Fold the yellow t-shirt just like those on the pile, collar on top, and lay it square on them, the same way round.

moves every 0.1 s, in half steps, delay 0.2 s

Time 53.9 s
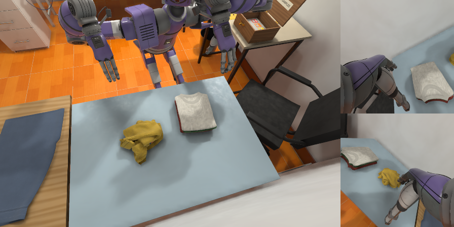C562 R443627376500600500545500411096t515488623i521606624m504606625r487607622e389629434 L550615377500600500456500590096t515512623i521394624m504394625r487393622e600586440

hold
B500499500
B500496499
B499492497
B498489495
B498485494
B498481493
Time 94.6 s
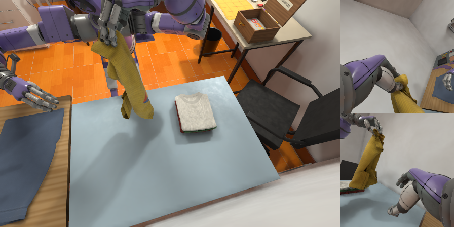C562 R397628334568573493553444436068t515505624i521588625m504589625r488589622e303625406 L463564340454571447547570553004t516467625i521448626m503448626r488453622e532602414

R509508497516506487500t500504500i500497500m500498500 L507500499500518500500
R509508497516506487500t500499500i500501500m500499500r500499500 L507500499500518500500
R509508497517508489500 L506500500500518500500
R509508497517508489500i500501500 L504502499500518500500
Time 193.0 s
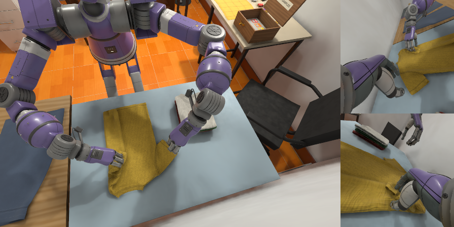C562 R444682294517599498598483487032t515523625i521571625m504571625r487571622e355633341 L512651304500600500574500568040t515481624i521426626m503426625r487425622e544602391

Rt500505500i500495500m500495500r500494500
Rt500505500i500495500m500495500r500494500
Rt500505500i500495500m500495500r500494500
Rt500505500i500495500m500495500r500494500
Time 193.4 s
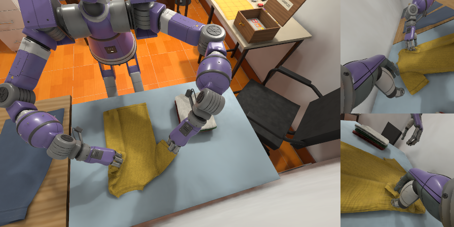C562 R444682294517599498598483487021t515529625i521565625m504565625r487565622e355633341 L512651304500600500574500568040t515481624i521426626m503426625r487425622e544602391

Rt500505500i500495500m500495500r500494500
Rt500505500i500494500m500495500r500494500
Rt500506500i500494500m500495500r500494500
Rt500506500i500494500m500494500r500494500
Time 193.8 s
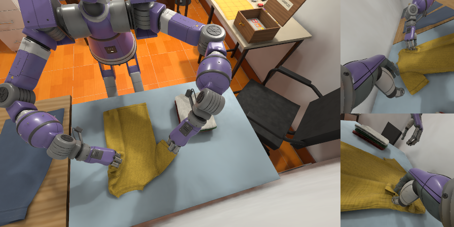C562 R444682294517599498598483487009t515534625i521559626m504559626r487557622e355633341 L512651304500600500574501568040t515481624i521426626m503426625r487425622e544602391

Rt500506500i500494500m500494500r500494500
Rt500507500i500493499m500494500r500494499
Rt500508499i500493498m500494499
Ri500495498m500498499
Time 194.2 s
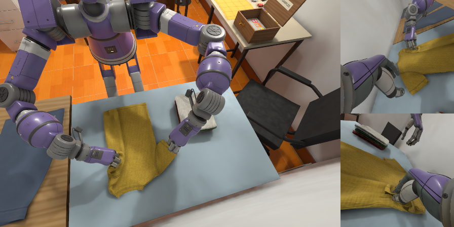C562 R444682294517598498598483487000t515539626i521554626m504552626r487550622e355633341 L512651304500600500574501568040t515481624i521426626m503426625r487425622e544602391

Rt501513496i499491497m500495498
Rt501518494i499490496m501494497
Ri499490496
hold
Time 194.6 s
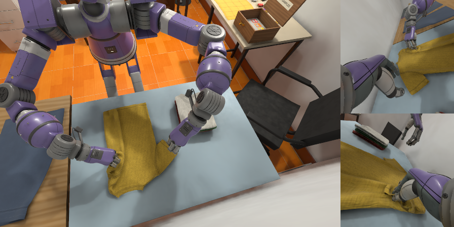C562 R444682294517599498598483487000t515538626i522551626m504550626r487547621e355633341 L512651304500600500574501568040t515481624i521426626m503426625r487425622e544602391

Ri498489496
hold
hold
hold
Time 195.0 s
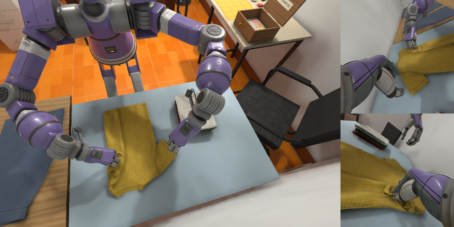C562 R444682294517599498598483487000t515539626i522552626m504550626r487547621e355633341 L512651304500600500574500568040t515481624i521426626m504426625r487425622e544602391

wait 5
R501496499
R504492499500500503500
R507486499500500506500
R508482500501500507500
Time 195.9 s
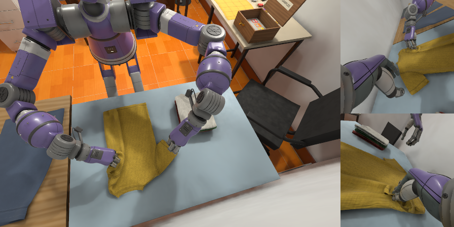C562 R445682293516599498598483487000t515539626i522551626m504550626r487547621e355632341 L512651304500600500574500568040t515481624i521426626m503426625r487425622e544602391

R508480500503500509500e511478486
R510480499500500508500
R507486499500500506500
R506488500501500504500
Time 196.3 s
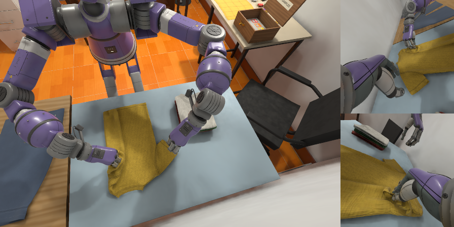C562 R446678293510599498599489486000t515539626i522551626m504550626r487547621e357628338 L512651304500600500574500568040t515481624i521426626m503426625r487425622e544602391

hold
hold
hold
R507498499500500503500
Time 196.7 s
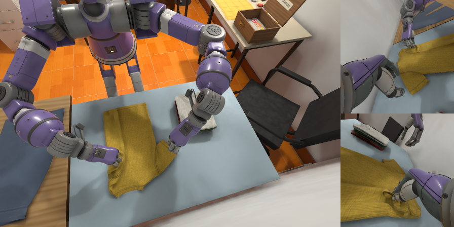C562 R447676293508600499599491486000t515539626i522551626m504550626r487547621e359627337 L512651304500600500574500568040t515481624i521426626m503426625r487425622e544602391

R513494499501500507500
R521492502503502511500
R527492502501502516500
R528494500501502516500
R527496502503502517500
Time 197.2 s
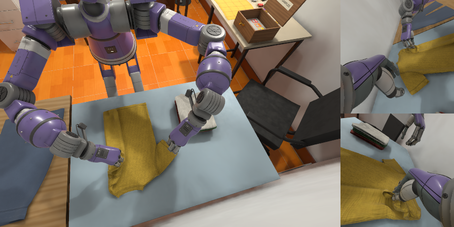C562 R450675293502600500599498485000t515539626i522551626m504550626r487547621e364625334 L512651304500600500574500568040t515481624i521426626m503426625r487425622e544602391

R525498503503502517500
R525498500501502516500
R525500500501502516500
R524502502503504514500
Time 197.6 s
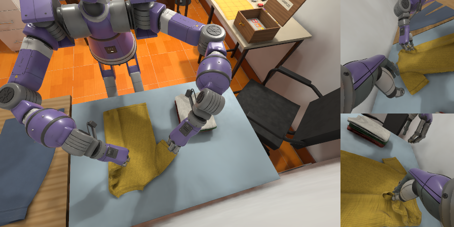C562 R455674294490599502598510484000t515539626i522551626m504550626r487547621e374622332 L512651304500600500574500568040t515481624i521426626m503426625r487425622e544602391

R524506502503504514500
R524508502503502514500
R524512502503502514500
R524516502501502516500
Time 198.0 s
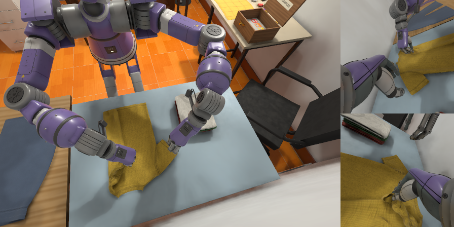C562 R460675294479598504596521482000t515539626i522551626m504550626r487547621e384620331 L512651304500600500574500568040t515481624i521426626m504426625r487425622e544602391

R521518502501502516500
R521518502503502514500
R517516500503500511500
R513512502501500507500
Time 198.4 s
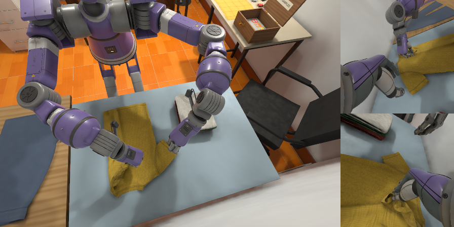C562 R464678294468594506593533481000t515539626i522551626m504550626r487547621e396619331 L512651304500600500574500568040t515481624i521426626m503426625r487425622e544602391

hold
hold
R499500499499500501500
hold
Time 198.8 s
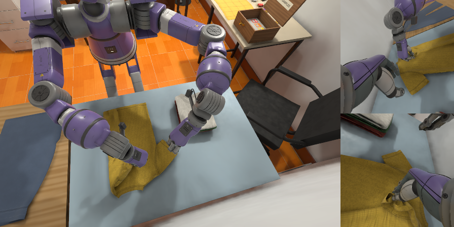C562 R466680295464593508591537482000t515539626i522551626m504550626r487547621e399619332 L512651304500600500574500568040t515481624i521426626m503426625r487425622e544602391

hold
hold
Rt501517495i499491496m500495498r500501500
Rt500508497i499497499m500502499r500506501
R500498500t500497498i499509500m500510499r500511501
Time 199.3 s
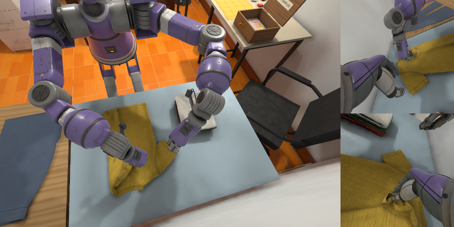C562 R466680295463593507591538481000t515539626i522551626m504550626r487547621e400619332 L512651304500600500574501568040t515481624i521426626m503426625r487425622e544602391

Rt500491499i499513501m500513500r500515501
Rt500490499i499512499m500512500r500511500
Ri500506499m500506500
Rt500497500i500501499m500501500
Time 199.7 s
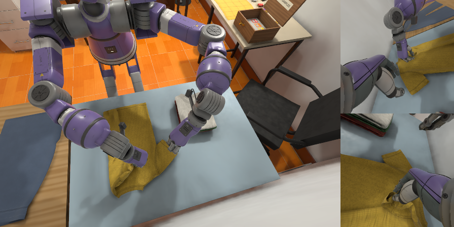C562 R466680295463593507591538481011t515535625i521561627m504560625r487560622e400619332 L512651304500600500574500568040t515481624i521426626m504426625r487425622e544602391

Ri500499500
hold
Rt500501500
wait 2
R516492499500500497500t500499500i500501500m500502500r500502500
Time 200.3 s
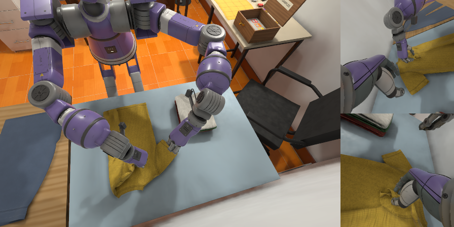C562 R466680295463593507591538481018t515530625i521563626m504563626r487563622e400619332 L512651304500600500574501568040t515481624i521426626m503426625r487425622e544602391

R527482499t500498500i500502500
R531470500499500493500t500496500i500504500m500504500r500504500
R523460503497498489500t500498500i500502500m500501500r500502500e493480493
R507448510497496486500t500496500i500504500m500503500r500504500
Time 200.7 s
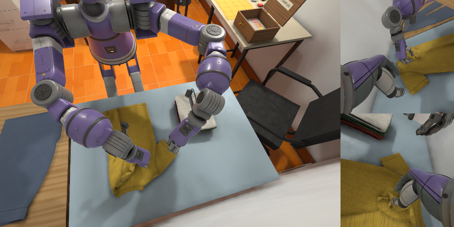C562 R471677295466594507592535481022t515528625i521565626m504566626r487566622e403618332 L512651304500600500574501568040t515481624i521426626m503426625r487425622e544602391

R494440517499496484500t500498500i500501500m500501500r500502500
R490436524497494483500t500496500i500504500m500504500r500504500
R488440531497494483500t500499500i500501500m500502500r500501500
R487448535499494484500t500497500i500503500m500504500r500503500
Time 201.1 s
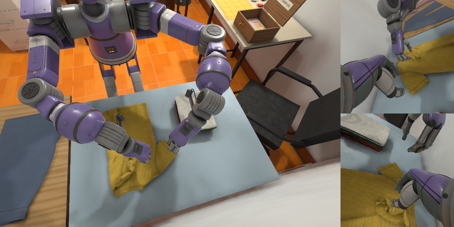C562 R472664298477597504596524484028t515525625i521568626m504568626r487569622e393614330 L512651304500600500574501568040t515481624i521426626m503426625r487425622e544602391

R485458537499494484500t500498500i500501500m500501500r500501500
R487470538500492489500t500497500i500502500m500502500r500502500
R488478542500490492500e466494500
R488482545501490493500i500502500m500502500r500502500
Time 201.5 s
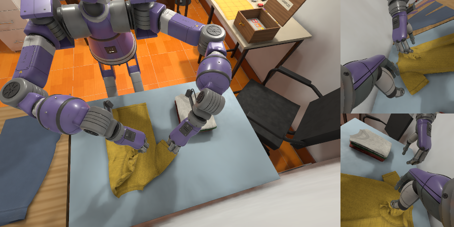C562 R469655306487599501599513488033t515522625i521571626m504571626r487572622e382613329 L512651304500600500574501568040t515481624i521426626m504426625r487425622e544602391

R487482549501490493500t500499500
R485486554500490494500
R485488556500490494500t500499500i500501500m500501500
R484488561503490494500
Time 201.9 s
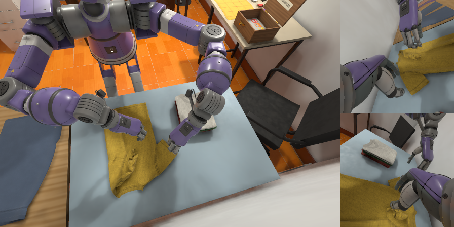C562 R466651316492600500600507496037t515521625i521573626m504573626r487573622e374613330 L512651304500600500574501568040t515481624i521426626m503426625r487425622e544602391

R481490563503490494500t501499500i500501500r501501500
R480494568500490494500
R481496569500492494500t500499500m500501500e470500507
R485496559501492496500
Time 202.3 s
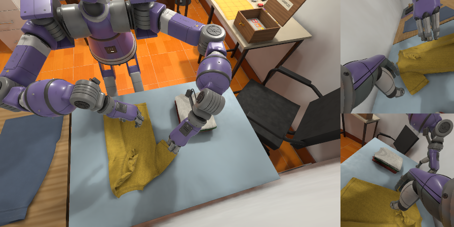C562 R463649330497600500600503504038t515520625i521574626m504574626r488574622e367615331 L512651304500600500574501568040t515481624i521426626m503426625r487425622e544602391

R490498544501494496500
R493500524
hold
hold
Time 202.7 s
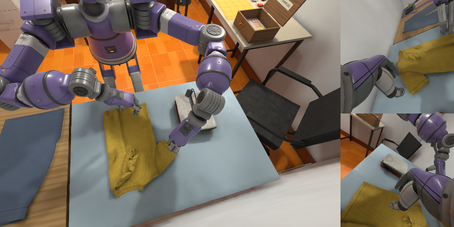C562 R460648340500600500600500507039t515520625i521574626m504575626r488574622e363615332 L512651304500600500574501568040t515481624i521426626m503426625r487425622e544602391

hold
R506510509500498500500 L499508501500502500500
R510520518 L497518503
R512530530500496500500 L496528501
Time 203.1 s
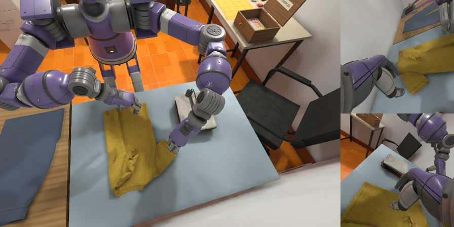C562 R460649341500600500600500508039t515520625i521574626m504575626r488574622e364615332 L512652304500600500574500567040t515481624i521426626m503426625r487425622e544603391

R517538537500494500500 L496534501500502500500
R517544540500494500500 L494538503
R518544541500494500500 L496542504500502500500
R518542541500496500500 L496540504500502500500
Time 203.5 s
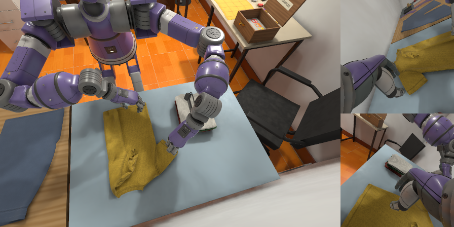C562 R464657348500600500599500512039t515520625i521574626m504575626r488574622e367620332 L511659305500600500575500566040t515481624i521426626m503426625r487425622e544606391

R518544544500494500500 L496540504500504500500
R517544543500494500500 L494540503
R518544541500494500500 L494540503e497510497
R518544541500496500500 L496540504500502500500
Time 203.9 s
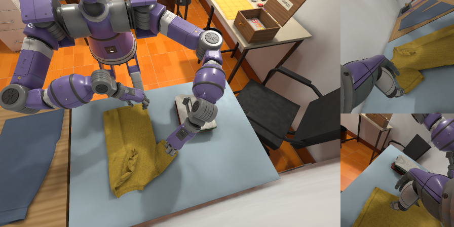C562 R468666357500600500599500516039t515520625i521574626m504575626r488574622e372627333 L510667305499600500576501565040t515481624i521426626m503426625r487425622e543610390

R515542538500496500500 L497536503
R514534534500496500500e520520506 L496532501500502500500
R511524523500496500500 L496522501
R506512511 L497510500
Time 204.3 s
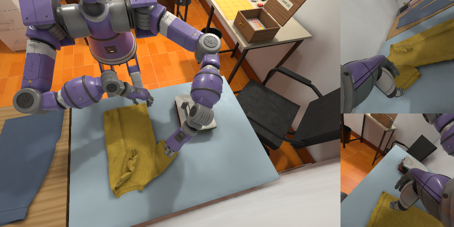C562 R471675365500600500598500519039t515520625i521574626m504575626r488574622e377633335 L509675306499600500577500564040t515481624i521426626m503426625r487425622e543613390

L499504501
hold
hold
R500506500 L501506499
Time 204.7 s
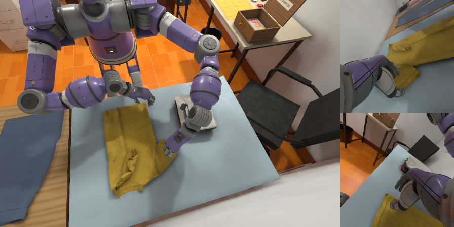C562 R472677367500600500598500520039t515520625i521574626m504575626r488574622e378633335 L508677306500600500577500564040t515481624i521426626m503426625r487425622e543613390

R500512500 L501512499
R500520500 L499518499
R500524500 L499524499
R500526500 L499526499
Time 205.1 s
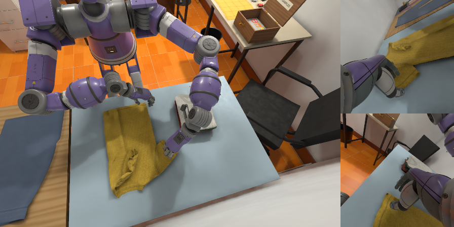C562 R472679367500600500598500520039t515520625i521574626m504575626r488574622e378635336 L509679306500600500577500564040t515481624i521426626m503426625r487425622e542615389

R500526500 L499526499
R500522500 L499522499
R500516500 L499516499
hold
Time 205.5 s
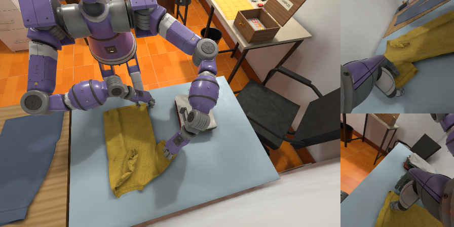C562 R472684367500600500598500520039t515520625i521574626m504575626r488574622e377638338 L508684306500600500577500564040t515481624i521426626m503426625r487425622e541617389

hold
Li500499500m501499500
hold
Rt501503500i500496500m500496500r500496500 Lt500497500i500503500m500502500r500504500
Rt500506500i500494500m500494500r500494500 Lt500495500i500505500m500504500r500506500
Ri500494500m500494500r500494500 Li500505500m500504500r500506500
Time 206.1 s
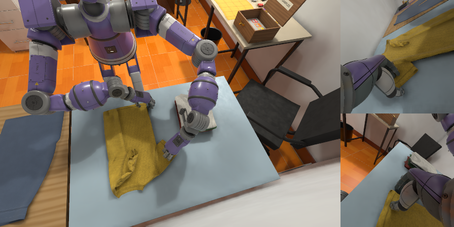C562 R472685367500600500598500520038t515520625i521573626m504574626r488574622e377638338 L508685306499600500577501564039t515480624i521427625m504426625r487426622e541618389

Rt500505500i500494500m500494500r500494500 Lt500496500i500505500m500504500r500506500
Rt500505500i500494500m500494500r500494500 Lt500497500i500505500m500504500r500506500
Rt500505500i500494500m500494500r500494500 Lt500497500i500505500m500504500r500506500
Rt500506500i500494500m500494500r500494500 Lt500496500i500506500m500504500r500506500
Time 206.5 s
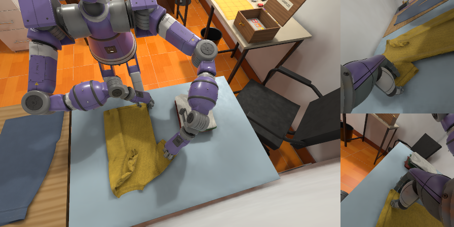C562 R472685367500600500598500520025t515526625i521565626m504566626r488565622e377638338 L508685305499600500577501564028t515475624i521433626m504432625r487434622e541618389

Rt500506500i500494500m500494500r500494499 Lt500496500i500506500m500504500r500506500
Rt500506500i500493500m500494500r500494499 Lt500496500i500506499m500504500r500506500
Rt501506499i500493499m500494499r500494500 Lt500496500i500506499m500504500r500506499
Rt501506499i500493499m500494499 Lt500496500i500506500m500504500r500506499
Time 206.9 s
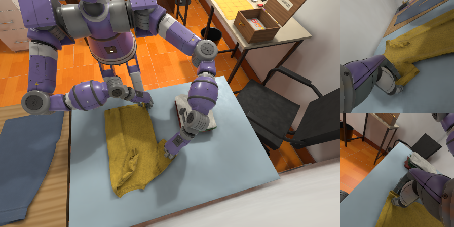C562 R472685367500600500598500520011t514532625i521558626m504558626r488558621e377638338 L508685306499600500577501564017t515470624i521439626m504437625r487441622e541618389

Rt500506500i500494500m500494500r500495500 Lt500496500m500504500r500506500
Ri500495500m500495500r500495500 Lt500496500i500505500m500504500r500505500
Rt500506500i500494499m500495500r500495500 Lt500496500i500506500m500504501r500505500
Rt500508499m500494499r500495500 Lt500495500i500506500m500504501r500505500
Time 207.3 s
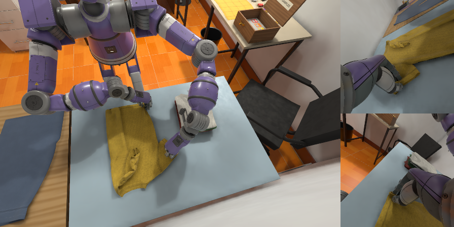C562 R472685367500600500598500520001t515536625i521552626m504552626r488552622e377638338 L508685306499600500577501564008t515466624i521445626m504442625r487449622e541618389

Rt500508498m500497499 Lt500495500i500507498m500505500
Rt501513496i499492497m501496497 Lt500494500m500506500
Rt501516495i498490496m501495497 Lt500493500m500506500
Lt500497499i499501500m500505500
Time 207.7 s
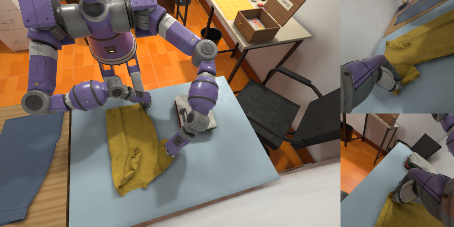C562 R472685367500600500598500520000t515537626i522551626m504551626r488547622e377638338 L508685306499600500577501564000t515464625i522449626m504447626r487453622e541618389

Lt500493498i499502499m500501499
Lt500488496i499506498m500502498
Lt501484495i499508497m500503498
hold
hold
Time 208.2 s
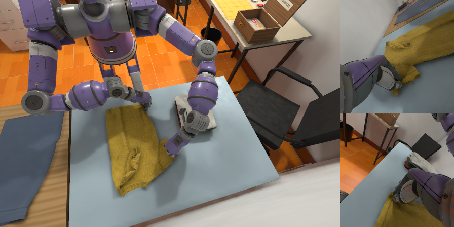C562 R472685367500600500598500520000t515537626i521551626m504551626r488547622e377638338 L508685306500600500577501564000t515462625i521449626m504449625r487454622e541618389

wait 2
R499500499 L500494500500502500500
R499496499500500497500 L499482499
R499490499501500496500 L496468499500504500500
R500484500501500496500 L492460497e503476494
R497482500501500496500 L489456497500504500500
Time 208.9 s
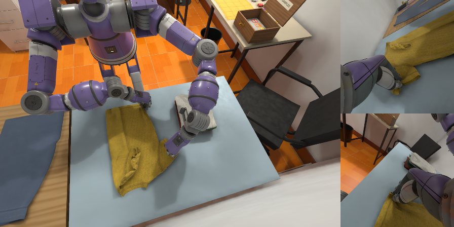C562 R471684367501600500598499520000t515537626i521551626m504551626r488547622e376638338 L508682306500600500578500562000t515462625i521449626m504450625r487454622e541616389

R497484500501500496500 L486458497500504500500
R496484499500500494500 L484464496501506499500
R496484499500500494500 L482464493501506499500
R496486499500500494500 L477466494501506499500
